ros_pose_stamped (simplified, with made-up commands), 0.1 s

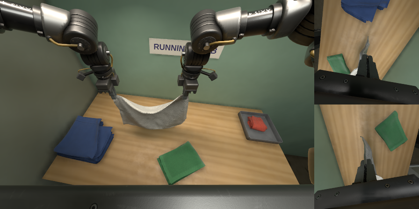R 498 -133 1232, 0 0 -100, -100 0 0, 3. L 499 206 1232, 0 0 -100, 100 0 0, 4. Base. Head 0 52. Camera 126 0 1635, 62 0 -78, 0 -100 0
right_pose: {position: {x: 0.4983, y: -0.1325, z: 1.2315}, orientation: {x: 0.706, y: -0.708, z: 0.001, w: 0.002}}
right_gripper: {position: 0.0034}
left_pose: {position: {x: 0.4987, y: 0.2057, z: 1.2322}, orientation: {x: -0.706, y: -0.708, z: 0.002, w: 0.000}}
left_gripper: {position: 0.0036}
base: {forward: 0.0000, left: 0.0000, turn_left: 0.000}
head: {pan: -0.002, tilt: 0.899}

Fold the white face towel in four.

right_pose: {position: {x: 0.4975, y: -0.1345, z: 1.2313}, orientation: {x: 0.707, y: -0.707, z: 0.001, w: 0.002}}
right_gripper: {position: 0.0049}
left_pose: {position: {x: 0.4979, y: 0.2077, z: 1.2331}, orientation: {x: -0.706, y: -0.708, z: 0.002, w: 0.000}}
left_gripper: {position: 0.0052}
